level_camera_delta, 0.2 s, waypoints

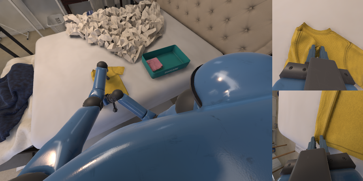R -268 700 260, -67 75 2, 56 48 67, 17. L -333 696 576, -36 83 42, 87 13 48, 19. Base. Camera 735, 0 88 48, 100 0 0

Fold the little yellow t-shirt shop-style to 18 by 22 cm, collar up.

R525500510500499499500 L525500510500500500500 B499499500
